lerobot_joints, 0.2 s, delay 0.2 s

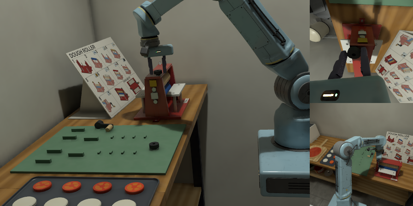R joints -22 29 -51 96 2 79 18, 538 -109 184, 0 0 -100, 97 25 0, 35. Torso joints 497. Base. Camera 189 1203 469, 25 -93 -29, -97 -23 -11
{"j1.pos": -22.4, "j2.pos": 29.0, "j3.pos": -51.1, "j4.pos": 96.0, "j5.pos": 2.0, "j6.pos": 79.0, "j7.pos": 18.0, "grip.pos": 49, "t1.pos": 497.4, "forward.pos": 0.0, "left.pos": 0.0, "turn_left.pos": 0.0}

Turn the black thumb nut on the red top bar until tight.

{"j1.pos": -14.5, "j2.pos": 23.3, "j3.pos": -35.6, "j4.pos": 98.4, "j5.pos": -5.9, "j6.pos": 74.5, "j7.pos": -23.8, "grip.pos": 49, "t1.pos": 497.4, "forward.pos": 0.0, "left.pos": 0.2, "turn_left.pos": 0.0}
